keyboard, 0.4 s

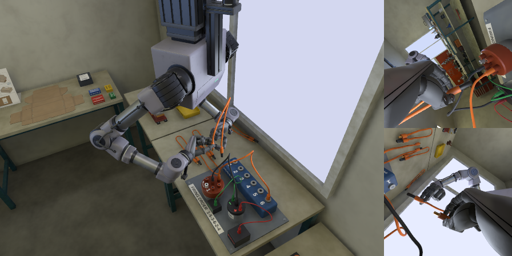R 40 812 851, 96 10 27, -27 0 96, 8, tips 13 41 124, 22 64 125, 5 63 125, -12 43 55, -28 40 51. L 90 902 930, 17 10 -98, 99 0 17, 10, tips 15 -33 124, 22 -59 125, 5 -57 125, -12 -43 56, -28 -40 51. Base. Camera 1983, -4 64 77, 100 6 0

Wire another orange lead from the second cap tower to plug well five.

R> a5 f22 s1 i1 e3 l1 x8 L> d50 f10 s3 q5 x10
